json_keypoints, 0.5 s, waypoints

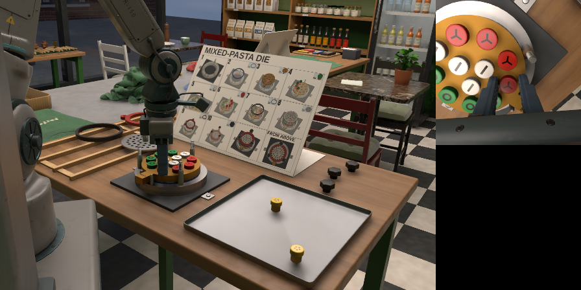R 294 -276 62, 0 -1 -100, -98 19 0, 27. Base. Camera -528 -142 437, 89 -28 -36, -29 -96 3
{"arm": {"points": [294.6, -274.5, 182.1, 317.4, -280.4, 62.1, 271.3, -271.3, 62.1]}, "base": [0.0, 0.0, 0.000]}

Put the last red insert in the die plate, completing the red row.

{"arm": {"points": [300.9, -272.7, 217.6, 323.7, -278.1, 97.5, 277.3, -269.8, 97.6]}}
